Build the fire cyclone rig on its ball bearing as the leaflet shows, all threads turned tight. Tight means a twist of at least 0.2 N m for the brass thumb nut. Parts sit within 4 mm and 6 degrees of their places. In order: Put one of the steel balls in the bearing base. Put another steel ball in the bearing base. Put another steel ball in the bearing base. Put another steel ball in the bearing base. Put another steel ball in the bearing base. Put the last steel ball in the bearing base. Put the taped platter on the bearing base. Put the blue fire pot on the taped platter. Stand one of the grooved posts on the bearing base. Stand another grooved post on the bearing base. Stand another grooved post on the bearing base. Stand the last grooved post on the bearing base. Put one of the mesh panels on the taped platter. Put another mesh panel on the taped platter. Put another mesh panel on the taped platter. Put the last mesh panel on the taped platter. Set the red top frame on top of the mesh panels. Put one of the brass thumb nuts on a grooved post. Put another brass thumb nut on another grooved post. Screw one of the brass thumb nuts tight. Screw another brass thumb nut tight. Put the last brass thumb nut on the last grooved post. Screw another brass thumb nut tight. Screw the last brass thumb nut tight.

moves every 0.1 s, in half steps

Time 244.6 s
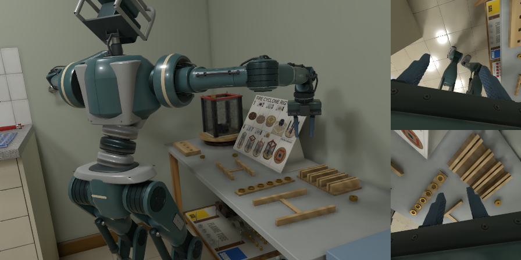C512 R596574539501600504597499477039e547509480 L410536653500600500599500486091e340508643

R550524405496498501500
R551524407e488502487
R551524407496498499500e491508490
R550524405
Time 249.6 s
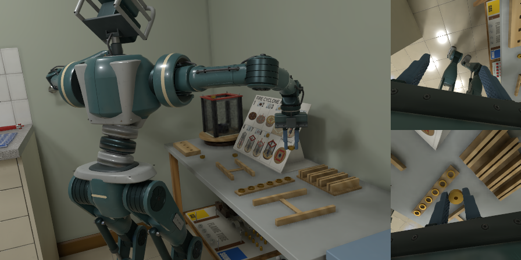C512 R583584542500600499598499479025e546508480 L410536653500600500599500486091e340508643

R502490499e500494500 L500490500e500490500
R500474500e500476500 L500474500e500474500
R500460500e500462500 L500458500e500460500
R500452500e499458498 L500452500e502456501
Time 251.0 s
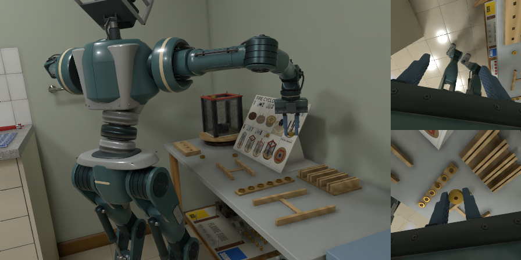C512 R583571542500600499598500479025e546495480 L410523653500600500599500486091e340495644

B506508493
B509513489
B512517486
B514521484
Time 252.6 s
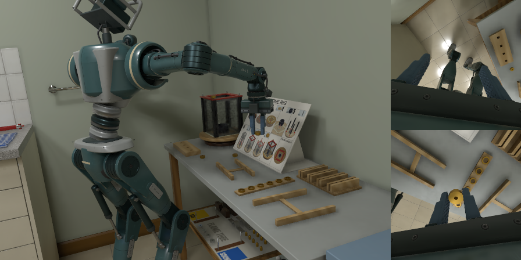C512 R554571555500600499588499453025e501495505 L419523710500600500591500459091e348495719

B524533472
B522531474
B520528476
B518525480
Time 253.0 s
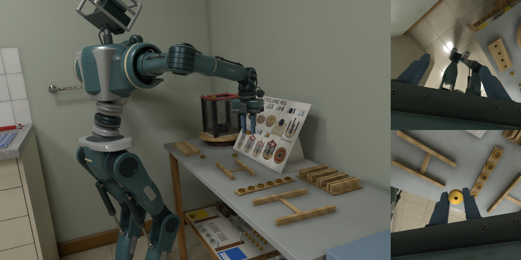C512 R547571560500600499584499446025e490495514 L424523725500600500588500452091e355495740

B516522482
B513519485
B510515487
B507511491
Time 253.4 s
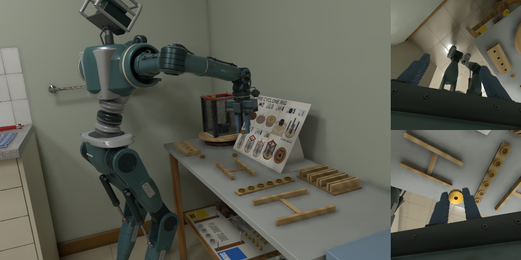C512 R542571563500600499581499442025e484495521 L428523734500600500585500448091e359495753

B505506495
hold
hold
hold
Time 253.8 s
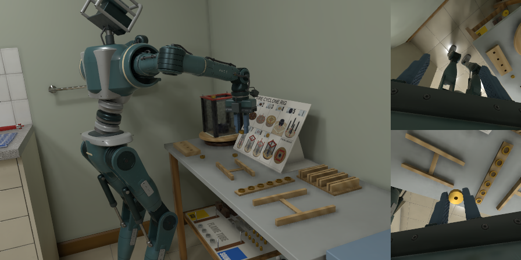C512 R542571564500600499581499441025e483495522 L429523736500600500585500447091e360495755

hold
hold
hold
hold
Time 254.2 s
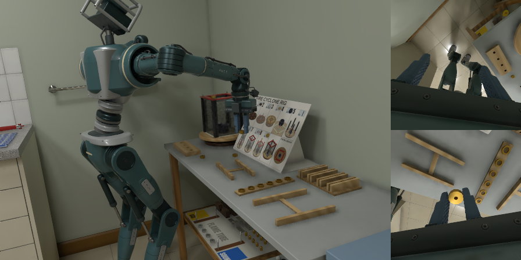C512 R542571564500600499581499441025e483495522 L429523736500600500585500447091e360495755

R493482512
R486466531
R475468559
R463476585
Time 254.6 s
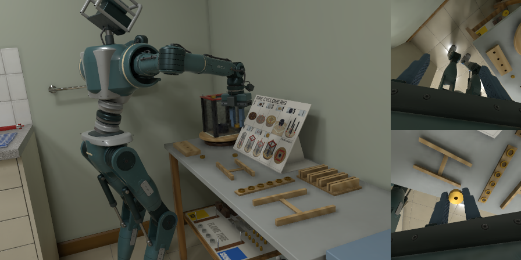C512 R538565573500600499581499441025e483495522 L428523736500600500585500447091e360495755

R458480597
R457480597
R458480595
R458480595
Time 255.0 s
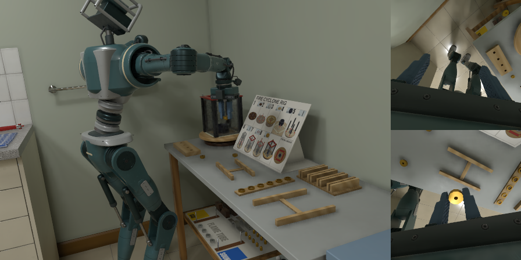C512 R528560595500600499581499441025e492497527 L428523736500600500585500447091e360495755

R458482597
R458480597
R458480597
R461480598
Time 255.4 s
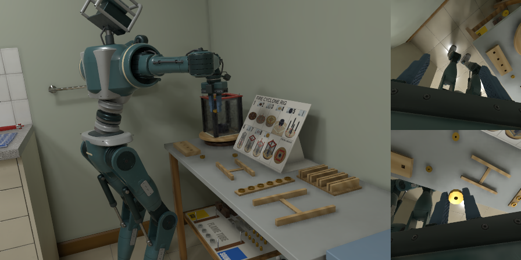C512 R519556616500600499581499441025e507500539 L429523736500600500585500447091e360495755

R465480599e571508590
R470478602500500500500e567498598
R477478602e558498604
R478480602
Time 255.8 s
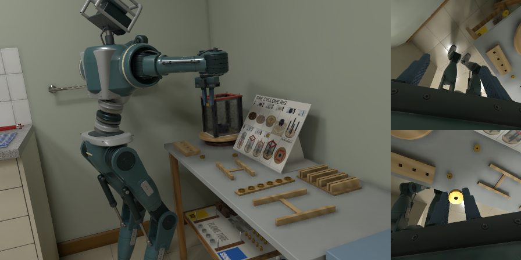C512 R513552638500600499581499441025e521501561 L428523736500600500585500447091e360495755

R483480604
R488480605
R492478606
R496478605
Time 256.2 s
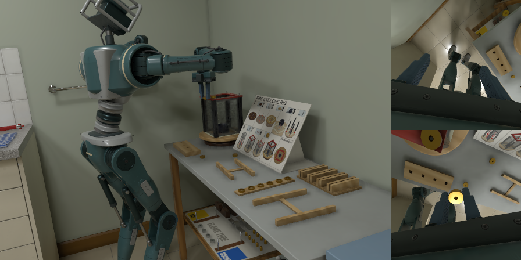C512 R510547661500600499581499441025e527501586 L429523736500600500585500447091e360495755

R500480604
R502480605
R505480607
R504480605
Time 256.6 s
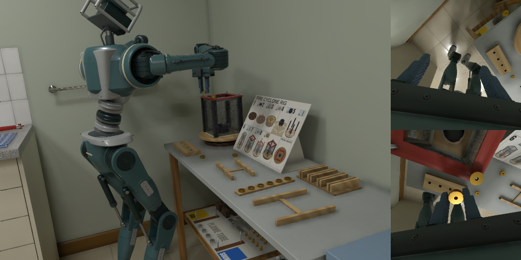C512 R511543684500600499581499441025e526499609 L429523736500600500585500447091e360495755

R504480605e471476595
R504480605
R505478607
R506482602
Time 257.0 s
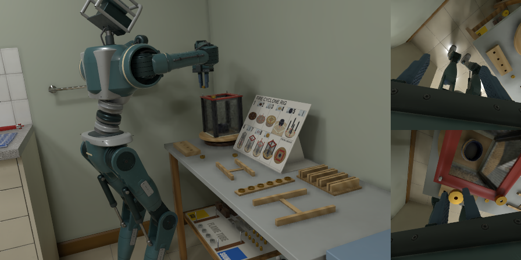C512 R511538707500600498581499441025e517494631 L429523736500600500585500447091e360495755

R504498582
R503516557
R506530529
R505536509502500499500
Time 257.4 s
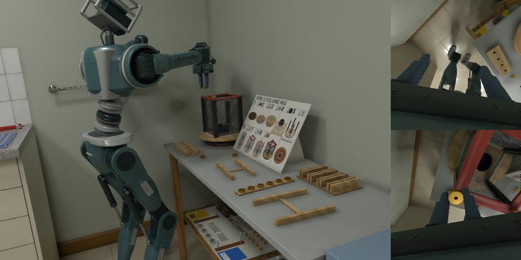C512 R511542718500600499581499441025e508495643 L428523736500600500585500447091e360495755

R502526501
hold
hold
hold
R499500496
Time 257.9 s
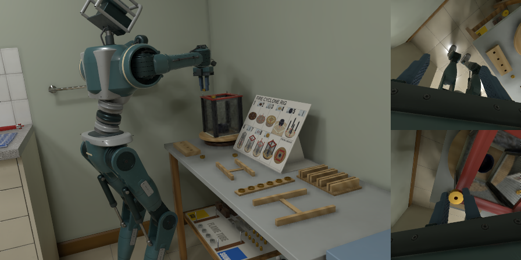C512 R511545718500600500581499441025e509497643 L428523736500600500585500447091e360495755

R496502493
R495504491
R495504491
R493502491
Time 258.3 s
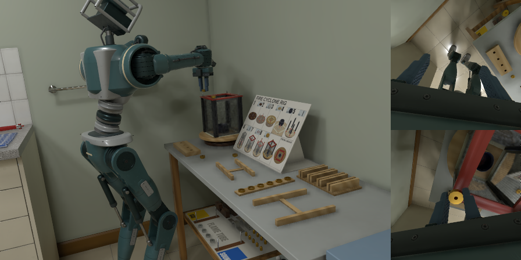C512 R511545716500600500581499441025e510497641 L429523736500600500585500447091e360495755

R493502491
R493504491
R495504491
R494504493
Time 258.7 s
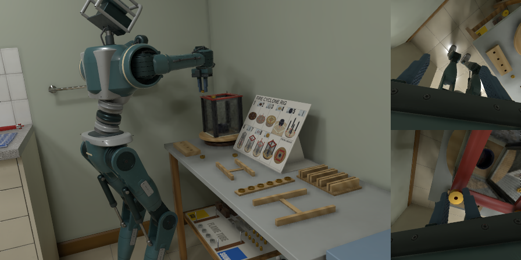C512 R509546714500600500581499441025e512498639 L429523736500600500585500447091e360495755

R494504493
R496506493
R499508496
R500510500
